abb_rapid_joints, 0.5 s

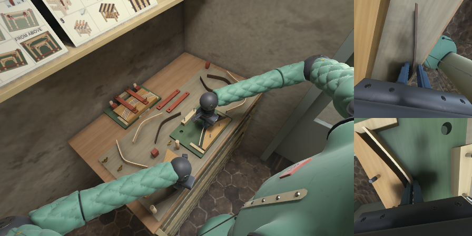R joints 44 56 -75 120 56 -81 -35, 564 -245 53, 0 1 -100, 99 15 0, 4. L joints 69 36 -117 129 49 -73 37, 415 66 33, 1 0 -100, -92 -39 0, 20. Torso joints 901. Base. Camera 199 224 914, 48 -36 -80, -66 -75 -5
T_ROB_R: MoveAbsJ [44.0,56.1,-75.3,120.3,56.1,-81.0,-35.0], vmax, fine, tool0;
T_ROB_R: g_MoveTo 4.1;
T_ROB_L: MoveAbsJ [68.7,36.1,-116.7,129.5,49.3,-73.3,36.7], vmax, fine, tool0;
T_ROB_L: g_MoveTo 20.4;
Set_torso [900.8];
Set_base [0.0,0.0,0.0];

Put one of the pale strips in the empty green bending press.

T_ROB_R: MoveAbsJ [43.9,55.8,-75.6,120.3,55.0,-81.4,-34.5], vmax, fine, tool0;
T_ROB_R: g_MoveTo 0.4;
T_ROB_L: MoveAbsJ [68.6,36.1,-116.7,129.5,49.2,-73.3,36.7], vmax, fine, tool0;
